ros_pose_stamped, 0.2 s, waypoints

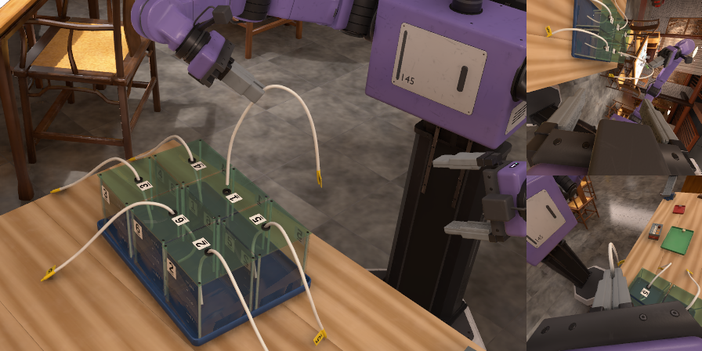R 557 -135 366, -44 69 -57, 84 54 0, 5. L 565 260 354, -4 -90 -44, -9 -44 89, 94. Camera 1385 564 966, -63 -51 -59, -66 75 5
right_pose: {position: {x: 0.5568, y: -0.1347, z: 0.3657}, orientation: {x: -0.427, y: -0.777, z: -0.222, w: 0.405}}
right_gripper: {position: 0.0051}
left_pose: {position: {x: 0.5654, y: 0.2603, z: 0.3537}, orientation: {x: 0.848, y: -0.050, z: 0.008, w: 0.528}}
left_gripper: {position: 0.0940}

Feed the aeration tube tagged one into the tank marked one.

right_pose: {position: {x: 0.5569, y: -0.1350, z: 0.3662}, orientation: {x: -0.427, y: -0.777, z: -0.222, w: 0.405}}
right_gripper: {position: 0.0058}
left_pose: {position: {x: 0.5654, y: 0.2603, z: 0.3536}, orientation: {x: 0.849, y: -0.052, z: 0.009, w: 0.526}}
